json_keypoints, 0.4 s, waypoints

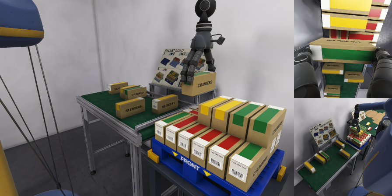R 381 -806 254, 1 0 -100, -90 44 -1, 152, tips 0 -97 173, 15 96 174, -15 96 174. Base. Camera -343 -879 372, 87 39 -30, 41 -91 -2
{"arm": {"points": [379.5, -806.3, 373.5, 458.0, -843.8, 254.1, 303.4, -767.6, 252.9], "thumb": [0.0, -97.0, 172.9], "index": [15.2, 96.3, 174.0], "middle": [-15.2, 96.2, 173.9]}, "base": [0.0, 0.0, 0.000]}

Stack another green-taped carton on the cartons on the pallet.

{"arm": {"points": [371.7, -819.0, 368.2, 449.2, -856.7, 248.2, 294.6, -780.6, 248.2], "thumb": [0.0, -67.7, 182.2], "index": [15.2, 72.2, 182.3], "middle": [-15.2, 71.2, 182.4]}}
